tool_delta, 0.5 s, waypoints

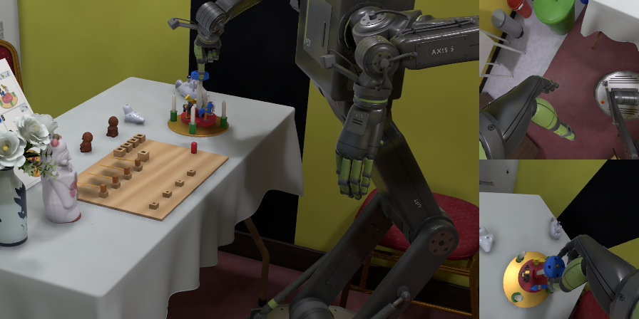R -74 728 2248, -1 100 1, -9 -1 100, 31, tips 15 12 125, 15 72 125, 7 44 63, -10 43 56, -22 41 51. L 264 606 1358, 37 83 42, 55 -56 62, 96, tips 15 12 123, 21 -106 124, 4 -106 125, -13 -107 122, -28 -104 102. Base. Camera 1635, 2 41 91, 100 -6 0

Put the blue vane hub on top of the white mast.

R499500499500500500506t500495500i500505500m500500500r500500500l501499501 L500500500 B500500500
